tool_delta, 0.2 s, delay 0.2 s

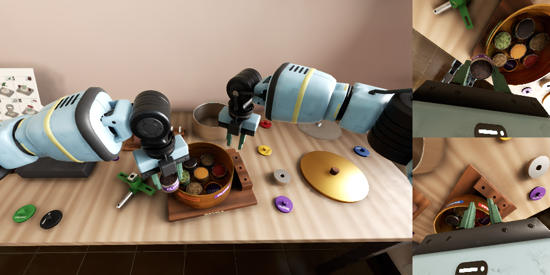R 96 421 407, 0 100 0, 90 0 -43, 28. L -99 401 257, 0 100 0, 87 0 49, 48. Base. Head 0 44. Camera 554, 0 69 72, 100 0 0

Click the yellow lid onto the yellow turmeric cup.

R578556504499500512500 L477598504500500479490 E500500
